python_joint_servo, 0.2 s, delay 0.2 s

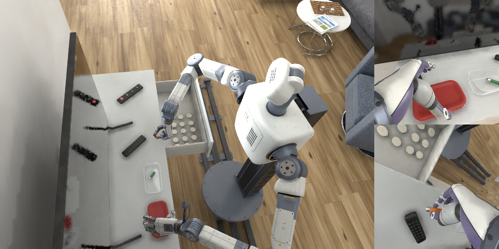R joints 32 61 -52 118 -122 69 69, 480 -265 288, 75 -5 -66, -58 42 -70, 2, tips 16 35 124, 16 59 126, 7 44 66, -10 42 59, -22 41 53. L joints 48 56 -72 101 46 -23 65, 580 160 311, 9 -58 -81, -99 4 -14, 96, tips 15 19 119, 21 -112 122, 4 -113 121, -12 -114 118, -28 -111 98. Torso joints 713. Base. Camera 614 446 1568, -21 -49 -85, -95 31 6
right.servo_j([0.554, 1.062, -0.909, 2.060, -2.130, 1.203, 1.207])
right.gripper.move(0.002)
right.move_thumb(0.016, 0.035, 0.124)
right.move_index(0.016, 0.059, 0.126)
right.move_middle(0.007, 0.044, 0.066)
right.move_ring(-0.010, 0.042, 0.059)
right.move_little(-0.022, 0.041, 0.053)
left.servo_j([0.839, 0.969, -1.262, 1.763, 0.800, -0.404, 1.134])
left.gripper.move(0.096)
left.move_thumb(0.015, 0.019, 0.119)
left.move_index(0.021, -0.112, 0.122)
left.move_middle(0.004, -0.113, 0.121)
left.move_ring(-0.012, -0.114, 0.118)
left.move_little(-0.028, -0.111, 0.098)
torso.move(0.713)
base.move(0.000, 0.000, 0.000)

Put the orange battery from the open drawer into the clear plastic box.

right.servo_j([0.696, 0.767, -0.886, 1.864, -1.945, 1.279, 1.310])
right.gripper.move(0.000)
right.move_thumb(0.016, 0.041, 0.123)
right.move_index(0.017, 0.054, 0.125)
right.move_middle(0.007, 0.044, 0.067)
right.move_ring(-0.010, 0.041, 0.060)
right.move_little(-0.021, 0.041, 0.054)
left.servo_j([0.840, 0.970, -1.263, 1.762, 0.802, -0.402, 1.133])
left.move_thumb(0.015, 0.020, 0.118)
left.move_index(0.021, -0.116, 0.119)
left.move_ring(-0.012, -0.114, 0.117)
left.move_little(-0.029, -0.111, 0.097)
